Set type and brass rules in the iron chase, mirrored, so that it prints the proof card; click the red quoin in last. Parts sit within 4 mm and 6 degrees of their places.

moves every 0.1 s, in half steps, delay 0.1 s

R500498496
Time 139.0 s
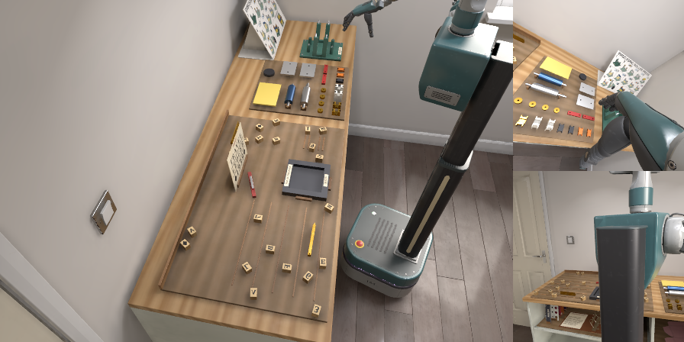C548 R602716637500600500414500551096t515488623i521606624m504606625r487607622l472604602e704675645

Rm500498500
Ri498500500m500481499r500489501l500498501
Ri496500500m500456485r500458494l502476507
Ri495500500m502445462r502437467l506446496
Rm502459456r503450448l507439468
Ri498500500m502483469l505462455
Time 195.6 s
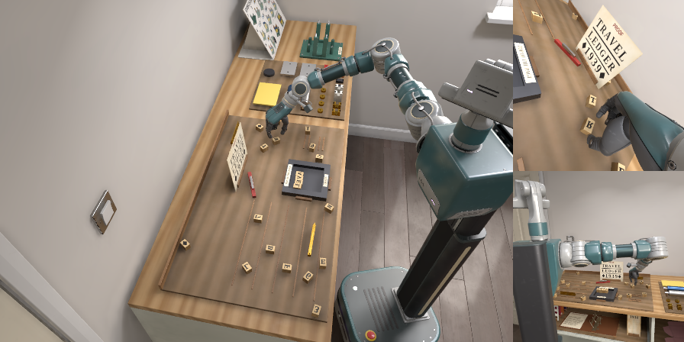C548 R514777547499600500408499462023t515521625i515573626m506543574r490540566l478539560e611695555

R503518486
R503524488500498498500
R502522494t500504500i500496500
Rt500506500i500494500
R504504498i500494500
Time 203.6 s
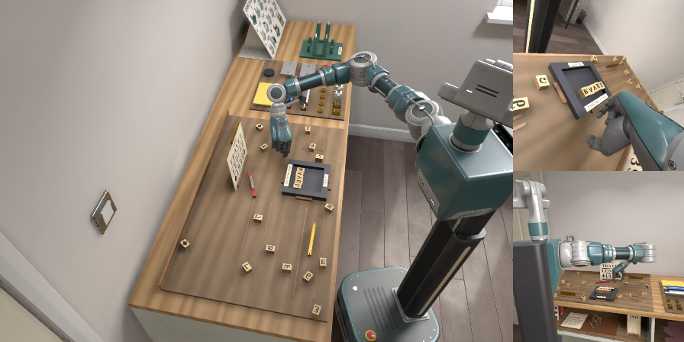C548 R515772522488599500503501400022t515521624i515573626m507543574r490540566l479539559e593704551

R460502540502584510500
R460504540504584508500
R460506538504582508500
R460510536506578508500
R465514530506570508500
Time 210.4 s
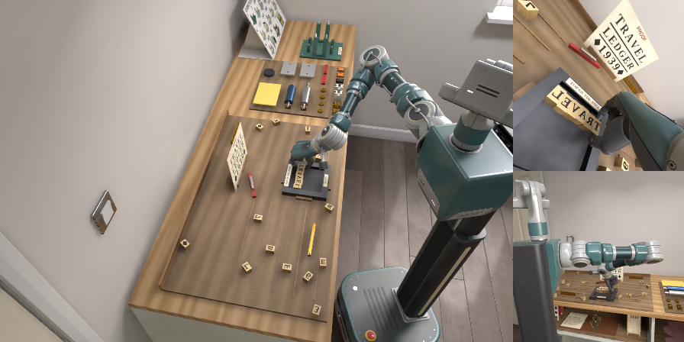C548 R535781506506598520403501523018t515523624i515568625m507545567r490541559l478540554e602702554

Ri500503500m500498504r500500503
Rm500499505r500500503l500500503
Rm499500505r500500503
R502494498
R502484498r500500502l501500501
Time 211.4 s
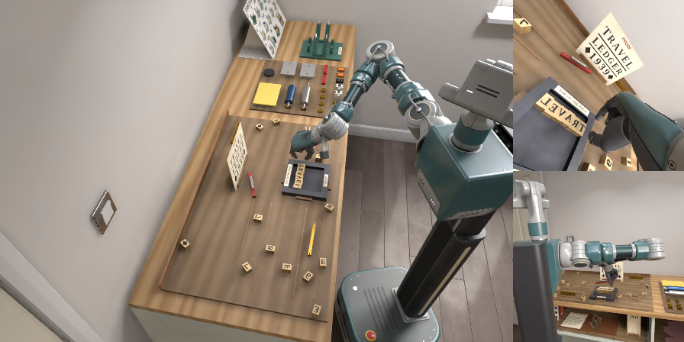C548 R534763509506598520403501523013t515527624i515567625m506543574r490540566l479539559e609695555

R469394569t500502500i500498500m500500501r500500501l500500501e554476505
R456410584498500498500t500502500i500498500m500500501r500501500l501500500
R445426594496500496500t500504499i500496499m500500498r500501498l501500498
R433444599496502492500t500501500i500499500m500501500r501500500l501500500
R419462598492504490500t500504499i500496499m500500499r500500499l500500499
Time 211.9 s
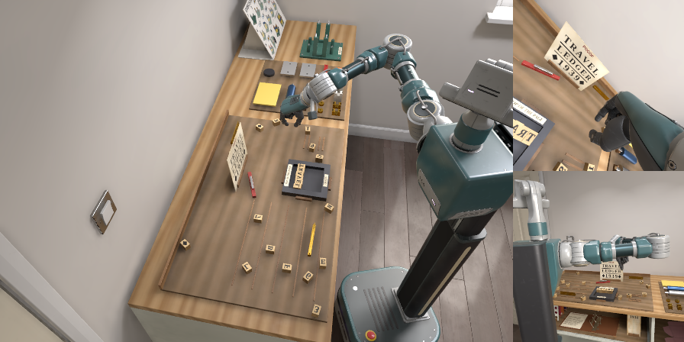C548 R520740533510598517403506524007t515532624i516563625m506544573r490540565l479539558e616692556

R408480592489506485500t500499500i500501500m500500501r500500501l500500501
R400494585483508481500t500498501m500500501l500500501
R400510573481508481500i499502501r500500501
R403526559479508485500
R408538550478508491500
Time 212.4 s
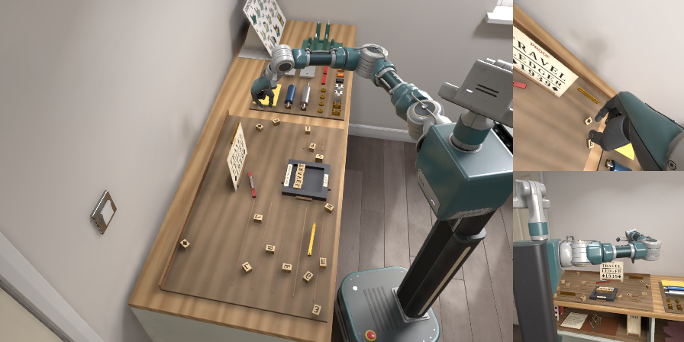C548 R498741551525597500407524527009t515530625i515564625m506544574r490540566l479539559e591700551

R408552544478508503500
R410566536479508515500
R423584528485510527500
R439594519490512534500
R459598512494512534500
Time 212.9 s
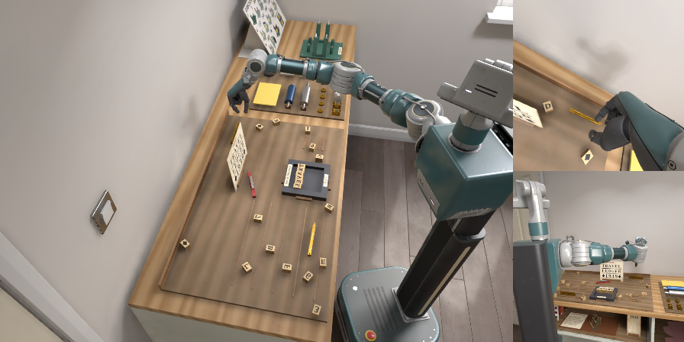C548 R476759559511598481406516530009t515530625i515564626m506544574r490540566l479539559e575709541

R474592507499508528500e504540492
R488578501501506518500
R496556498502504510500
R502528496
hold
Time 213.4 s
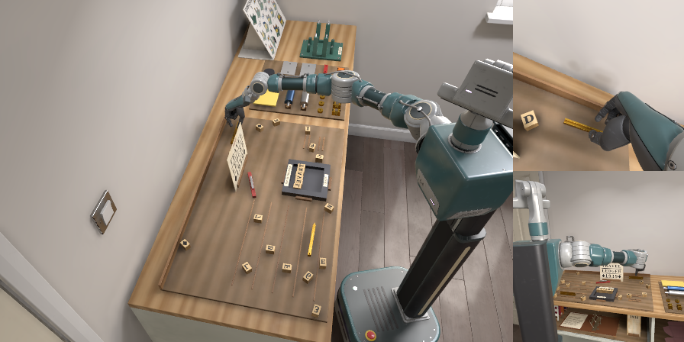C548 R471777560496598480406503534009t515530625i515564626m506544574r490540566l479539559e575716540

hold
hold
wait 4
R504496494
hold
hold
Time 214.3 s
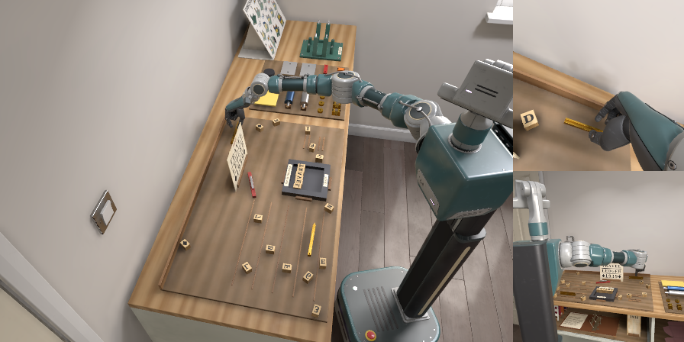C548 R471776560496598480406503534009t515530625i515564626m506544574r490540566l479539559e576716541

hold
R500508494500498500500
R500518492
R500524492
R502522496t500504500i501497500
R504514498t500507500i501494500
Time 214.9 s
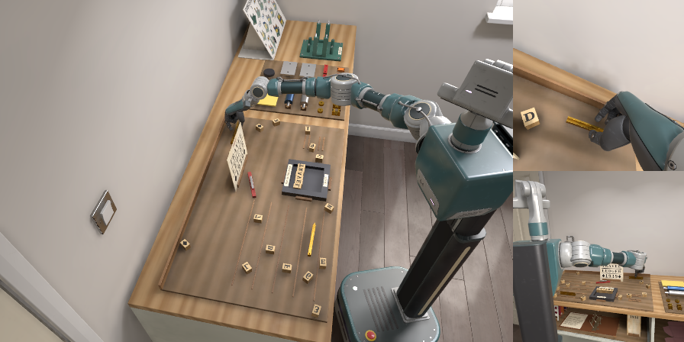C548 R471782559496598480406503533006t515532625i516562626m506544574r490540566l479539559e574718539

hold
Rt499506500i500494500
Rt500506500i501494500
Rt500506500i501494500
Rt500503499
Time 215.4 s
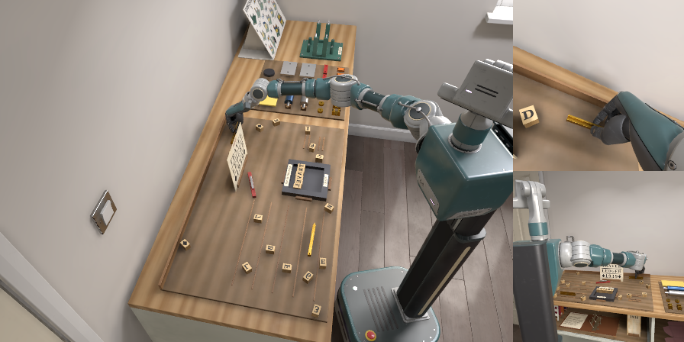C548 R471782560496598480406503533000t515539625i517555626m506544574r490540566l479539559e574719539

Rt500506498i500495498m500500498r500500499l500500499
Rm500500497r500500497l500500498
Rt501508498i501494498m500500497l500500497
Rm500500497r500500497
R504488496m500500497l500501498
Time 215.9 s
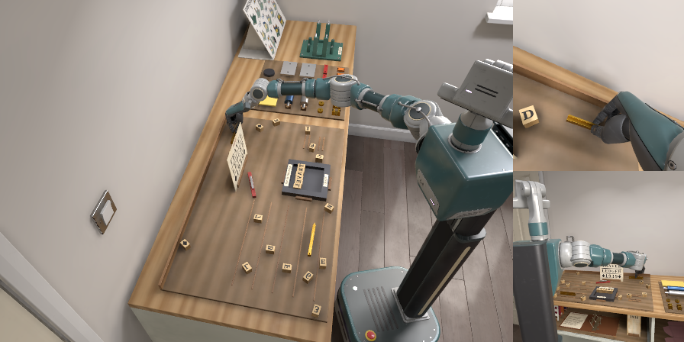C548 R471782559496598480406503533000t515541625i516554626m506544571r490540563l479539557e574719539

R504476496
R510450494498500500500r500501498
R527432489496498496500
R563434477495496486500
R600452463493496478500
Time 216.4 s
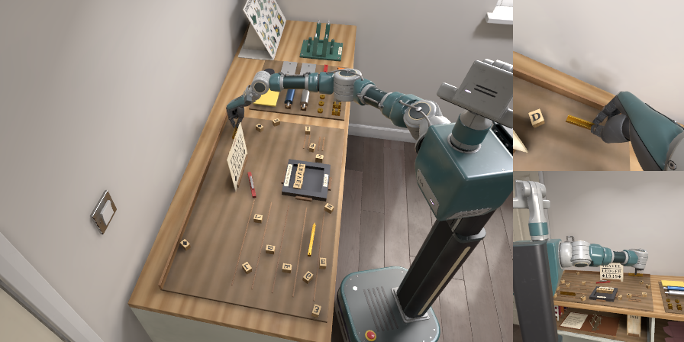C548 R479770556503597477406510531000t515541625i516555626m506544569r490541560l478540555e581713544

R621470450491494476500
R623480440491494478500
R620488428493496480500
R618490420495498484500
R614494409
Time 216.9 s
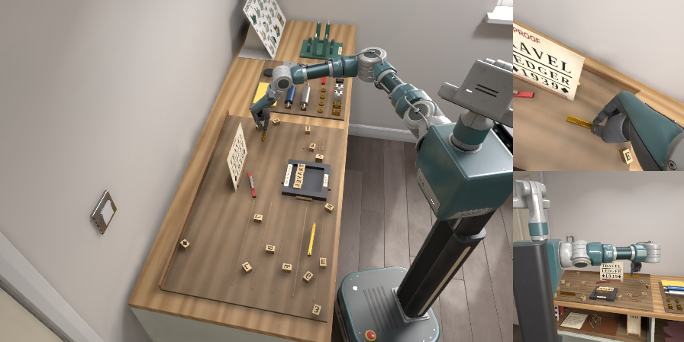C548 R507766542518595473407526528000t515541625i517555626m506544569r490541560l478540555e603699554

R611496403
R601498393498500504500e566446505
R593500388502502508500e554458501
R586504382503502514500e540470498
R580508380507504518500
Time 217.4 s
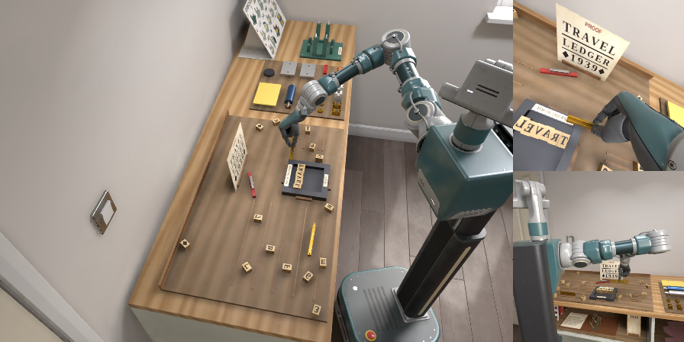C548 R531766515513596475407520529000t515541625i516555626m506544569r490541560l478540555e618686555

R568512383507504522500
R555516395507504522500
R534522424503504516500
R518526455502502510500
R507520480
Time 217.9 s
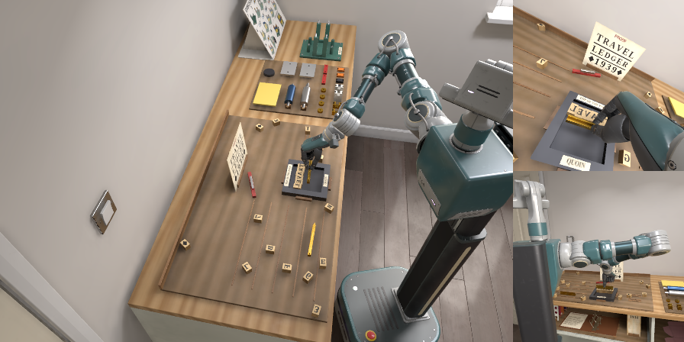C548 R542771493497598480406504533000t515541625i517555626m506544569r490541560l478540555e614690555

R504508492500500502500
hold
hold
hold
hold
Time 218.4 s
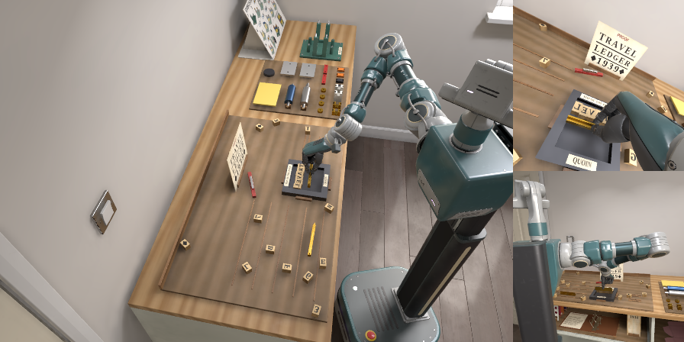C548 R543772492496598479406503533000t515541625i517555626m506544569r490541560l478540555e613691555

hold
hold
R500498500
hold
hold
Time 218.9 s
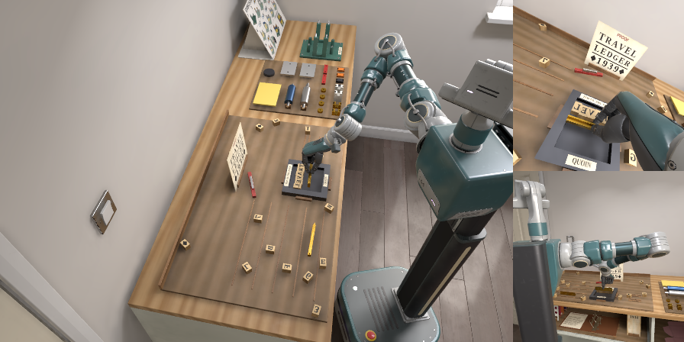C548 R542772493496598479406503533000t515541625i517555626m506544569r490541560l478540555e613691555

hold
R502506496508504510500
R500510494509506518500
R502512496499504518500
R504510500487502513500
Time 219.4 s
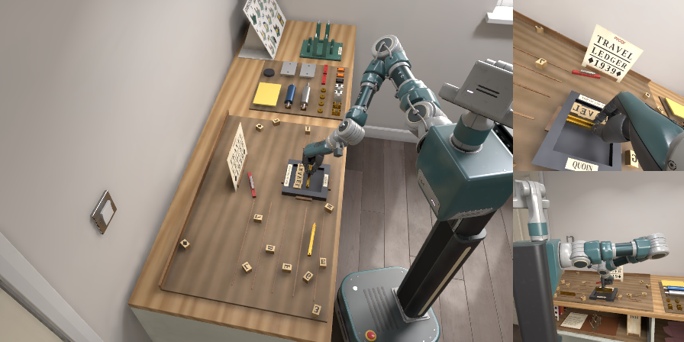C548 R542774492486597482407494535000t515541625i517555626m506544569r490541560l478540555e612693555

R506516502488502507500
R504518502492502504500
R502514504
R502504504
R504504500504500498500
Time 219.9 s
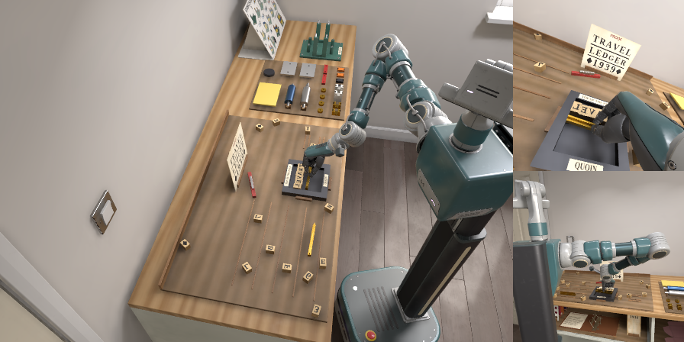C548 R542778493483596476407493537000t515541625i517555626m506544569r490541560l478540555e613692556

R502506496510500498500
R500510494512500499500
R500512494512500497500
R500510494510500498500
R500506496506500498500
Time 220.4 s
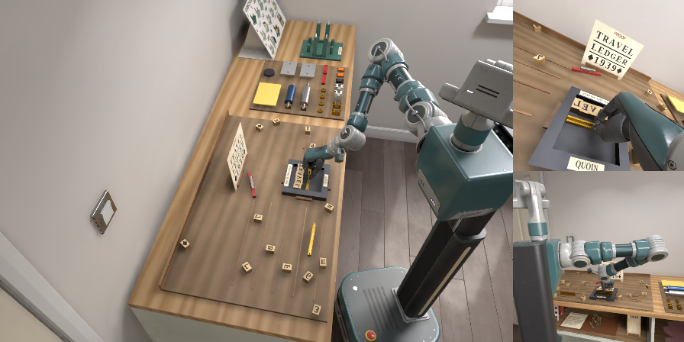C548 R542780493485598485407491536000t515541625i517555626m506544569r490541560l478540555e609696555

R502502496
hold
hold
hold
hold
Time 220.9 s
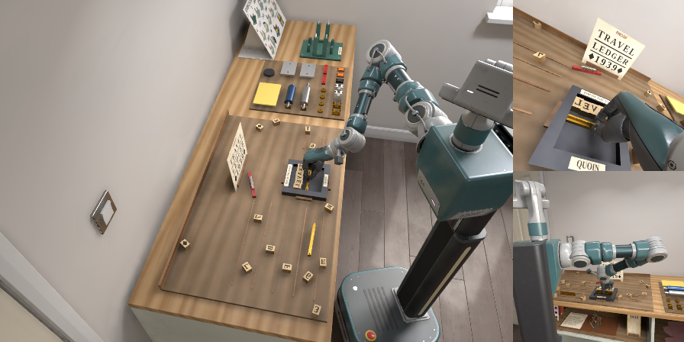C548 R542781493485598485407491536000t515541625i516555627m506544569r490541560l478540555e608697555

Rt501503499i500496499
R504500498t500499500i500499500
R504490498i500501500
R502480498502496498500i500499500
R500474498503476488500i500501500
R500476496505454474500t500499500i500503500
R500480496511438471500t500493500i499508500m500500501r500500501l500500501
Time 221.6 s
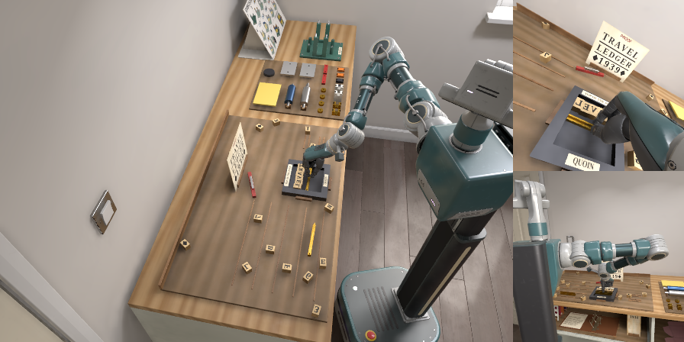C548 R543777493497599486402500521000t515539625i517554626m506544569r490541560l478540555e612692555

R500486492515430471500t500489499i498512499m500500503r500500502l500500502e496476498
R502492490519422475500m500500504r500500503
R507494488525412483500m500499503l500500502
R511494488526404497500t500498500i500502500m500500502r500500502
R516498491522400509500m500500502r500500502
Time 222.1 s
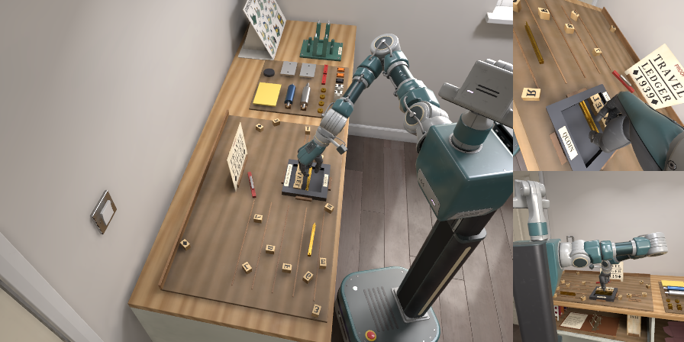C548 R544774492515598512413519454010t515529624i515565625m506543573r490541564l478540558e609692555

R518502493513406519500
R514504499503420524500r500499501l501499501
R514504499495432524500r500499501
R512506501491442522500
R510510500487452517500
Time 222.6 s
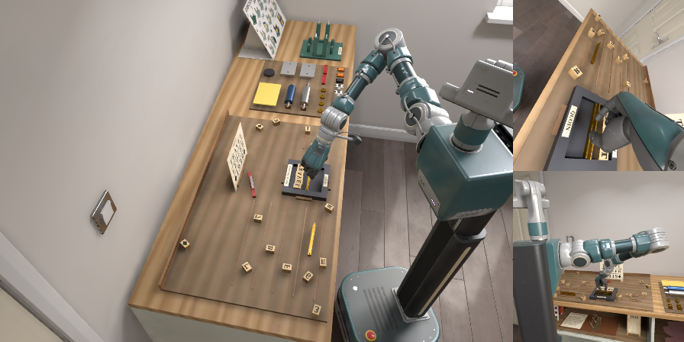C548 R547775491486598516459509409011t515528624i515565625m506543574r490540566l479539559e612684555

R508512502487460515500
R504518500489470512500
R502526496
R502530494498494502500
R502524496
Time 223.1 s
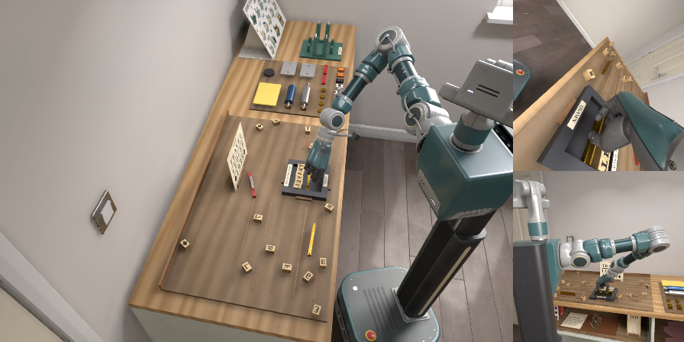C548 R547781492476597505479499402011t515528624i515565625m506543574r490540566l479539559e612686555

R496516498
R484506501
R472500503
R466498502
R466498504
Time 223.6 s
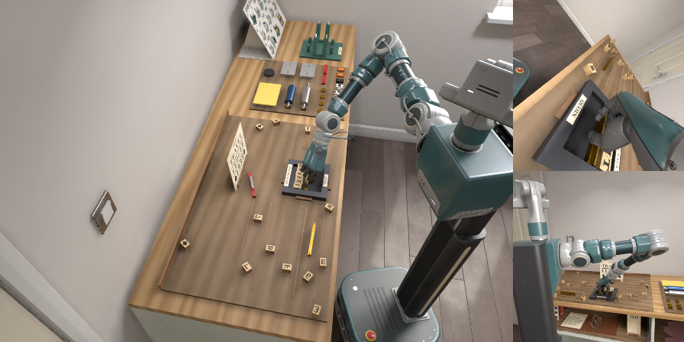C548 R541783493476597505479499402011t515528624i515565625m506543574r490540566l479539559e610690555

R466498504
R474498503
R484500499
hold
hold
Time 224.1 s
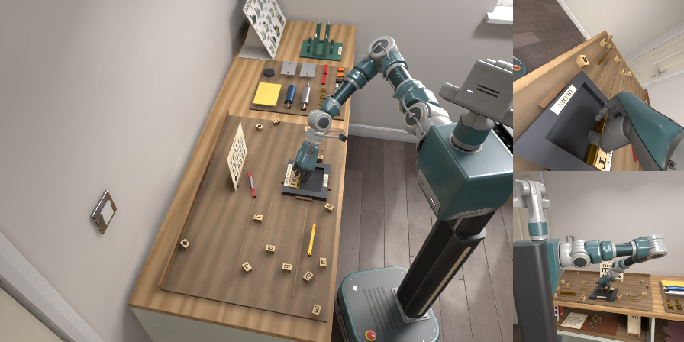C548 R536783494476597504479499402011t516528624i516565625m506543574r490540566l479539559e608694555

Rt498501500i499500500
R504498498
R506498498
hold
Rt498500500
hold
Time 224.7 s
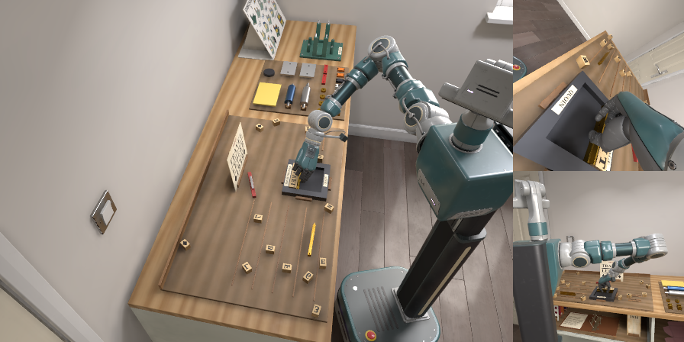C548 R537783494476597505479499402010t515529624i515565625m506543574r490540566l479539559e608693555

hold
R502490496
R500478494
R495454486500498500500
R483438469500494500500t500497500i500502500
R463444432500484500500t501491500i500508500
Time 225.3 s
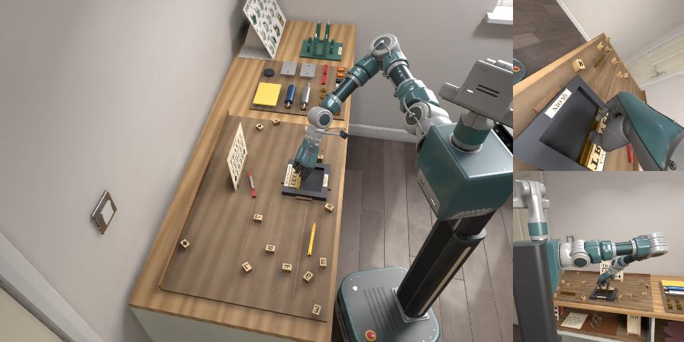C548 R535773490475597504482500402012t514528624i515566625m506544574r490540566l479539559e609692555

R445464399500476500500
R432480383500472498500
R428486378500470498500
R428490376500470500500
R432492377500470500500e380580410
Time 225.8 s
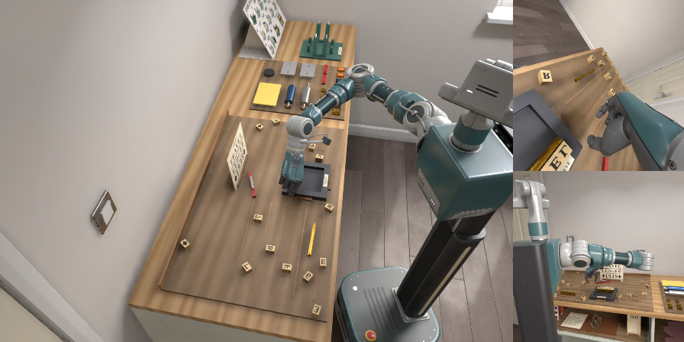C548 R518769463477597498505499400023t515521624i515573625m506544574r490540566l479539559e584721544

R434496379502470500500
R432498379502470500500
R432502379500472500500
R432504379500472500500
R432506379500470500500
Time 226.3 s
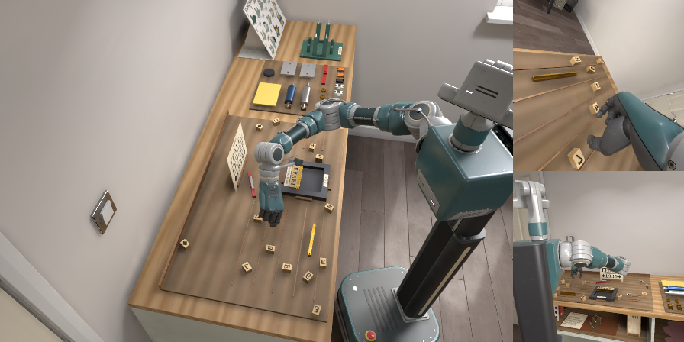C548 R500769432479598493531500405023t515520624i515573625m506544574r490540566l479539559e556731514

R432510381500470500500
R435516387500474500500
R441522399500476500500
R458526424500482502500
R474528451500488502500
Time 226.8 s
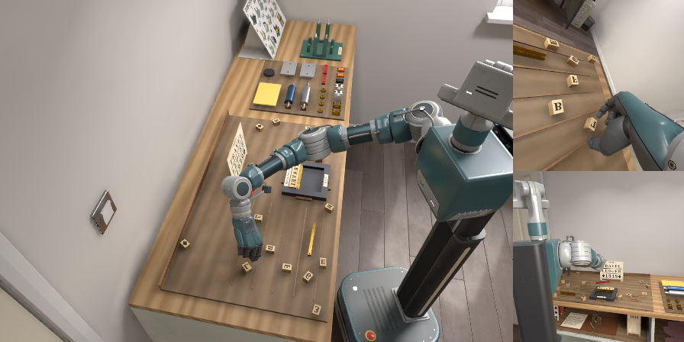C548 R484774404483598489552499415023t515520624i515573625m506544574r490540566l479539559e542728478

R489520479
R496506494
hold
hold
hold
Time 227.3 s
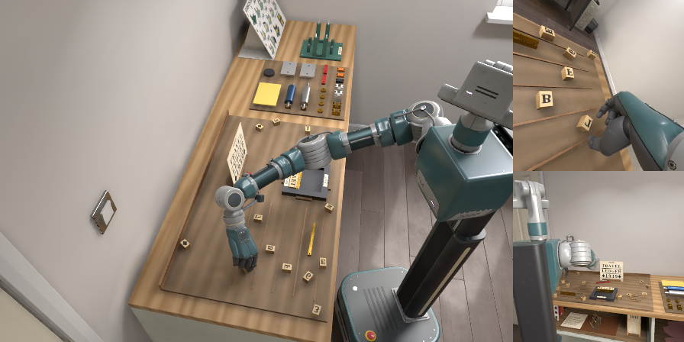C548 R482776402482598488554500416023t515520624i515573625m506544574r490540566l479539559e541727472

hold
hold
R504500500
R506500500
hold
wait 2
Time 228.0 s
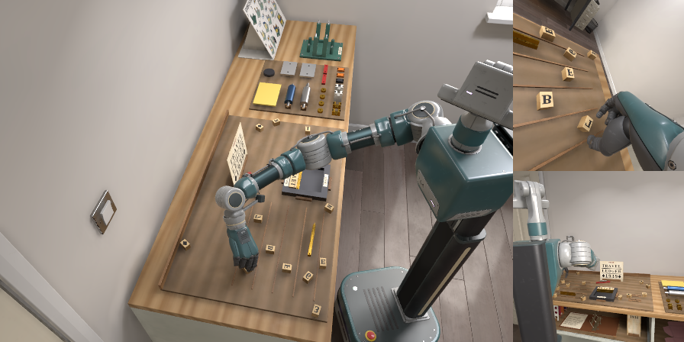C548 R483776402482598488554500416023t515520624i515573625m506544574r490540566l479539559e542728473

R512508499
R518516499
R516524499500500502500
R508522498t500504500i500497500
R504516498t500506500i500495500e500500496
Ri500495500
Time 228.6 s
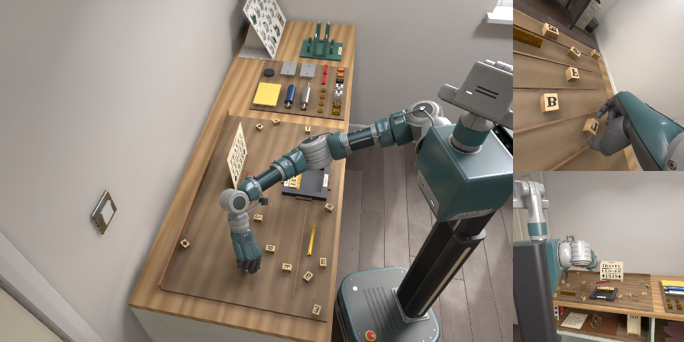C548 R485781402482598488554500416020t515522624i515572625m506544574r490540566l479539559e543731475

Rt500505500i500495500
Rt500504500i500495500
Ri500497499m500500499
R504498498t501505498i501495498m500500497r500500498l500500498
R504490498r500500497
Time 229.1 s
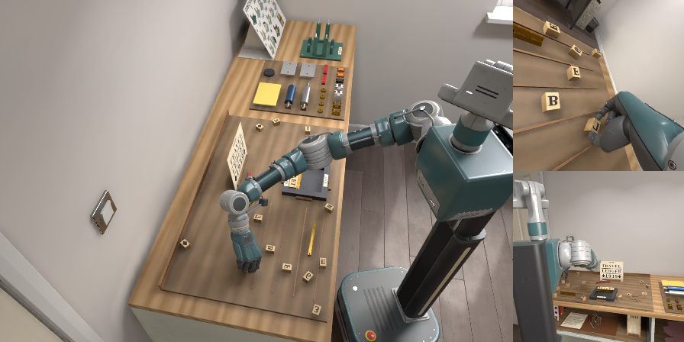C548 R485781402481598488554500416013t515527625i515567625m506544573r490540565l479539559e543730475

R502476498t501507498i501493499m500500497l500500497
R502452498t500506499m500500497r500500497
R502434500m500500497r500500497l501501498
R504430500m500500497l500501498
R504440498
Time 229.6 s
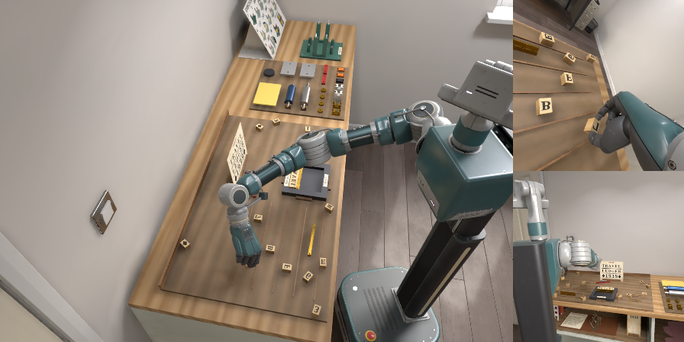C548 R485769402481597488554500416013t515527624i516566625m507544568r491540561l479540555e541726477

R504466496m500500498r499501499l500501499
R502486498
hold
hold
B499497500
B497491500
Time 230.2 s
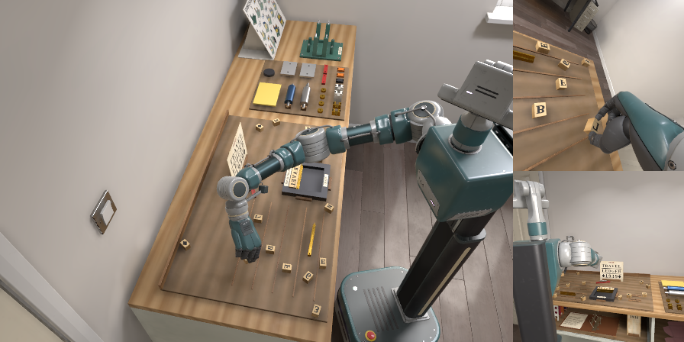C548 R485765402481598488554500416013t515527624i516566625m507544566r490541560l478541554e541724478

B493481500
B488470500
B484460500
B482453500
B480448500
